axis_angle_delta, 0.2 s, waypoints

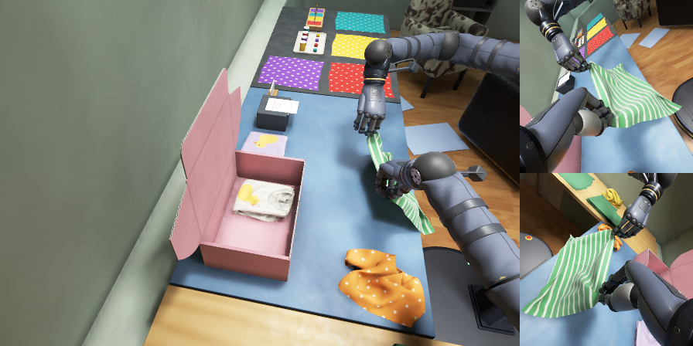R 512 -156 953, 0 0 -100, -7 100 0, 0, tips 14 39 125, 21 52 126, 6 48 126, -12 47 122, -28 49 110. L 458 79 952, 0 0 -100, -17 98 0, 0, tips 14 -46 123, 22 -55 127, 6 -47 124, -12 -47 122, -28 -49 110. Base. Camera 688 649 1588, 14 -66 -73, -98 -19 -1

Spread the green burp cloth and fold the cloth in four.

right position: -2.3 0.1 2.3; rotation: -0.05 0.24 -0.97 2.1; thumb: 0.6 4.0 -2.2; index: -0.2 -2.3 -1.1; middle: -0.1 -1.2 -0.7; ring: 0.0 0.0 0.0; little: 0.0 0.0 0.0
left position: -1.1 0.3 2.4; rotation: 0.11 0.03 -0.99 0.4; thumb: 0.7 -3.4 -2.1; index: -0.3 2.6 -1.2; middle: -0.1 0.7 -0.5; ring: 0.0 0.0 0.0; little: 0.0 -0.1 0.0
base: 0.0 0.0 0.0
